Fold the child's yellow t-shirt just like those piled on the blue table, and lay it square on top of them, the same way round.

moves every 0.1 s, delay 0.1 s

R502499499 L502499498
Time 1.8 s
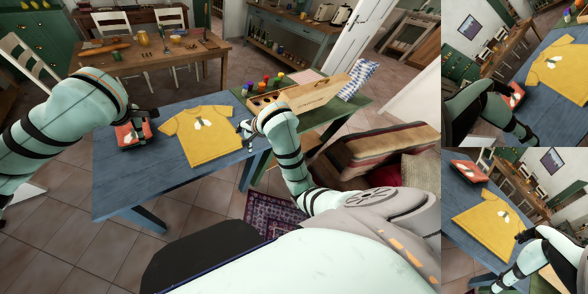C552 R519602336501600500466500594080t513490603i518589604m503590605e569614287 L439579326500600500534500406081t513510603i518411604m503410605e389564269 E480550

R502502499e504496510 L503501499e494499496
R501509499e522492519 L503508499e487488496
R502517500e534490526 L502516499e484487496
R503523501e535490527 L502521500e486494497
R502527501e531490524 L502525500499500500500e488500498
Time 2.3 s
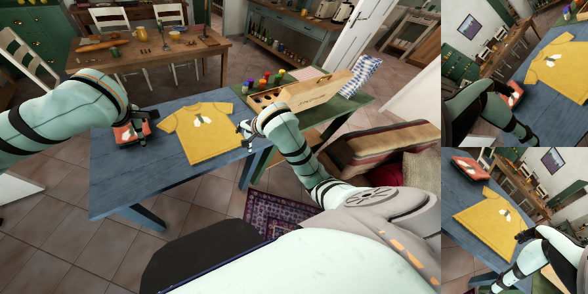C553 R520602334501600500466500594080t513490603i518589604m503590605e584604292 L440580324500600500534500406081t513510603i518411604m503410605e385551267 E480550

R502525500e523492522 L502524500e490505498
R502521499e516494522 L501520499e492508499
R502519499e511494522 L502518498e492510500
R502519499e510493522 L502518498e493510500
R500519499e491524511 L502519498e493508500
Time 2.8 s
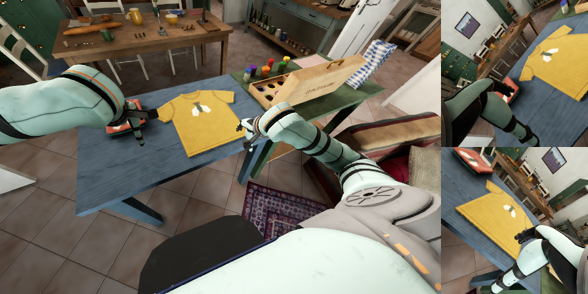C555 R521602330501600500466500594080t513490603i518589604m503590605e597589294 L441580319500600499534500406081t513510603i518411604m503410605e384540263 E480550

R502518500499500500500e459570492 L503515498e494505500
R503514500e462561497 L503508498e495502499
Re481523506 L502500498501500500500e496498497
R502501499500500500500 Le497499496
hold
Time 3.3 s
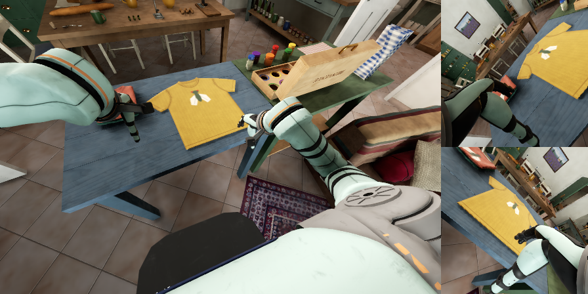C558 R523599325501600499466501594080t513490603i518589604m503590605e592599289 L443575314500600501534501406081t513510603i518411604m503410605e385529260 E480550

hold
hold
B501499500
B506494502
B515485506
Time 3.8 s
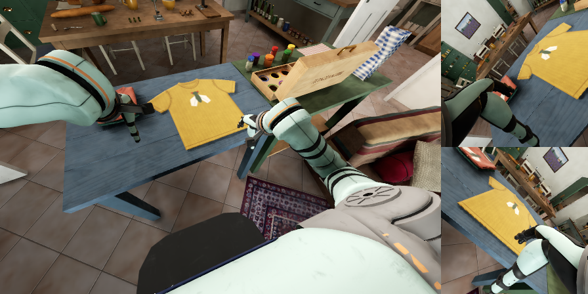C557 R523599326501600500466501594080t513490603i518589604m503590605e592599290 L443576315500600501534501406081t513510603i518411604m503410605e386528262 E480550

B525476509
B533469512
B538463514
B542459516
B544458516
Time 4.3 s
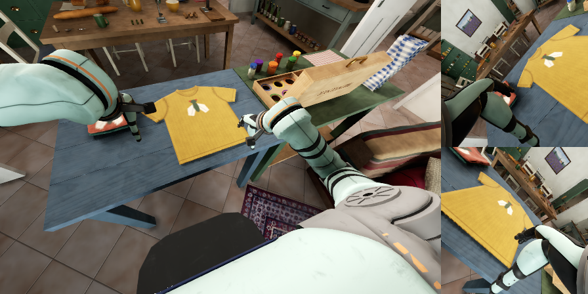C557 R523600326501600499466501594080t513490603i518589604m503590605e591599288 L443576315500600500534500406081t513510603i518411604m503410605e385528261 E480550

B543459516
B540461515
B535466513
B528473510
B520481507
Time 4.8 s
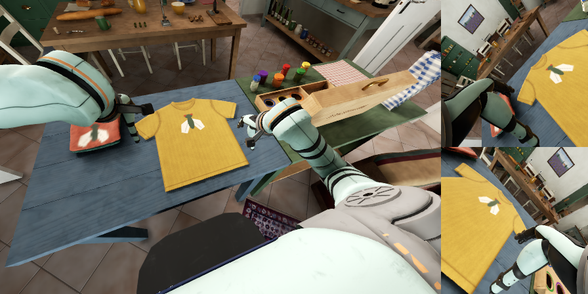C558 R522600325501600499466501594080t513490603i518589604m503590605e591599287 L442576314500600500534500406081t513510603i518411604m503410605e384528258 E480550

B510491504
hold
hold
hold
hold
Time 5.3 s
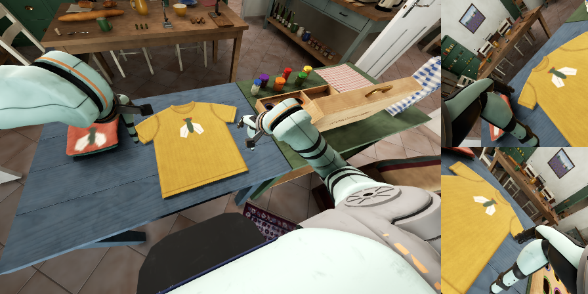C557 R523599325501600500466501594080t513490603i518589604m503590605e592599290 L443576315500600501534501406081t513510603i518411604m503410605e385528261 E480550

hold
hold
hold
hold
L502499498
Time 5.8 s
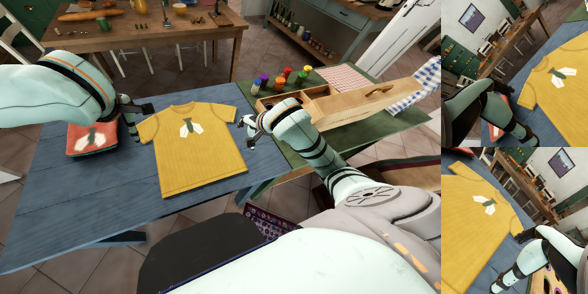C557 R523600325501600499466501594080t513490603i518589604m503590605e591599289 L443576315500600500534500406081t513510603i518411604m503410605e385528260 E480550

L502499499
R502500500 E510500
E534500
E560501
E575501
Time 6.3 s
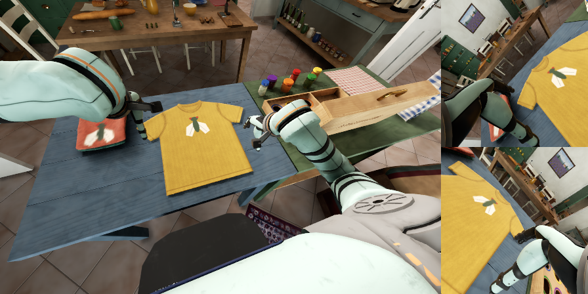C558 R530600323501600499474501596080t513490603i518589604m503590605e596599281 L449576318500600500527500404081t513510603i518411604m503410605e387528269 E484550

E567501
E543500
hold
hold
hold
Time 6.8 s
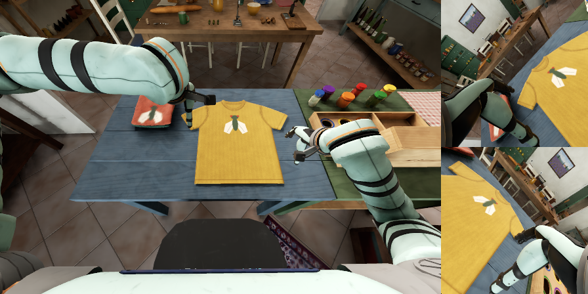C558 R554599310501600499501501600080t513490603i518589604m503590605e606598252 L475575327500600500500500400081t513510603i518411604m503410605e402528296 E500550

hold
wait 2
R499500507t500504501i500497501m500496500 L502502505t500497501i500503501m500504500
R497500515500499500500t500509501i500491501m500491500 L503506512500501500500t500491501i500509501m500510500
R496501520t500511501i500489501m500488500 L504508516t500488501i500511501m500512500
R495501522501499501500t500513500i500488500m500488500 L504509518500501500500t500488500i500512500m500512500
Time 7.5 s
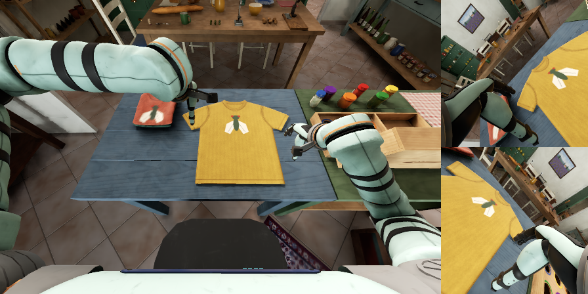C558 R553599315501600499500501600074t513496605i518582606m503584605e604598255 L476577331500600500498500400075t513505605i518418606m503417605e402530297 E500550

R495501524501498501500t500511500i500490500m500488500e479505521 L504510519501502500500t500489500i500511500m500511500
R494501526t500509500i500495500m500497500e478504522 L504511520501502500500t500496500i500503500m500502500
R494502528501499500500t500502500i500499500m500499500e479501523 L504513522500502500500t501482498i500511499m500507499
R494503530501498500500t500503500i500499500m500499500e480499523 L504515524500502500500t500499500i500500499m500501500
R494504532t501516498i500490499m500493499 L504516525501502500500t500485498i500510499m500507499
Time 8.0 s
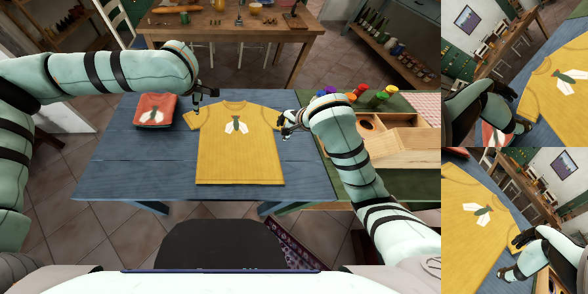C558 R549601330500600499497501600052t513508605i518572606m504573605e596600263 L477584344500600499495499400044t513487604i518432605m504429605e405537299 E500550

R495504533501498500500t500501500i500499500m500498500 L505517526501502500500t499505500i500497500m500500501
R495505534502498500500t500497500i500501500m500499500 L505518526
R496506534502498501500i500503500 L504519525501502499500
R497506533 L504520525501502499500
R498506533501499500500 L504520525501502500500
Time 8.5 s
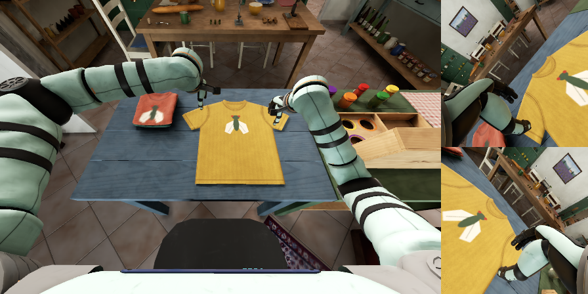C558 R546604349500600499494501600047t513510604i518570605m504570605e589597273 L479595359500600499491499400047t512490604i518430605m504430606e410547301 E500550

R499508532501498500500 L504520524501502500500
R500510531 L504521523501502500500
R500512529502498501500 L503521521501502500500
R500513528 L503521519
R501514526501499500500 L502520517501501500500
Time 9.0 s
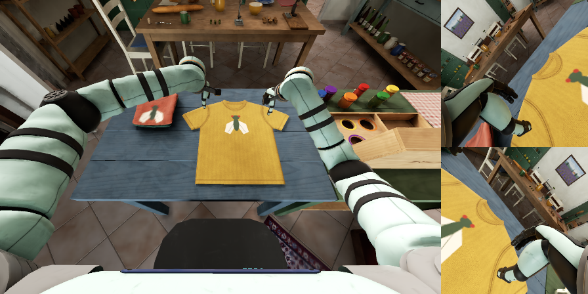C558 R545611369500600499490501600048t513509604i518569605m504570605e582591283 L481608374500600499488499401048t512491604i518430605m504430606e420556303 E500550

R501515523501499500500 L501519516501502500500
R501514520 L502518514
R502513518501499500500 L502517512501501500500
R503512516 L502514510501501500500
R502510512501499501500 L501511507
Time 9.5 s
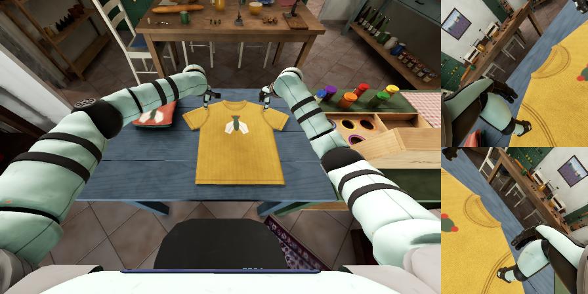C558 R545618380501600499488501599048t513509604i518569605m504570605e578587288 L481618382499600499485499401048t512491604i518430605m504430606e427561303 E500550

R501505506 L501506502
hold
hold
hold
R501502498 L501501497
